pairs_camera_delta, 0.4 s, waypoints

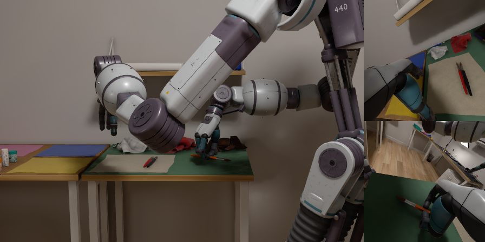R 96 142 1974, 1 99 15, -64 12 -76, 0, tips 24 43 133, 28 69 135, 9 56 78. L -257 26 1889, 1 99 15, 31 14 -94, 119, tips 21 13 152, 30 -130 154, 6 -130 154. Base. Camera 1202, -1 -99 -14

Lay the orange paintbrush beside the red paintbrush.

R: position x=-123 y=-32 z=+13 rotation rx=+0.2 ry=+27.4 rz=+4.2 grip=+1 thumb thumb_x=+1 thumb_y=+3 thumb_z=-1 index index_x=+1 index_y=-3 index_z=-2 middle middle_x=+0 middle_y=+0 middle_z=+0 | L: position x=+0 y=+0 z=+0 | base forward=+0 left=+0 turn_left=+0.0
